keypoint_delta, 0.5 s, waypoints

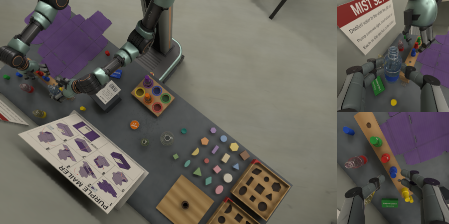R -637 1152 384, 0 100 0, 89 0 45, 34, tips 0 -26 145, 12 25 146, -12 25 146. L -519 1082 284, -85 53 2, 18 24 95, 29, tips 0 23 144, 12 -24 146, -12 -24 146. Base. Camera 1303, 0 99 17, 100 0 0

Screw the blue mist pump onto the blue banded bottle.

R498547497509499504490499495t500505500i500495500m500494500 L500500500497496485503504514t500471486i500524491m500524491 B500500500
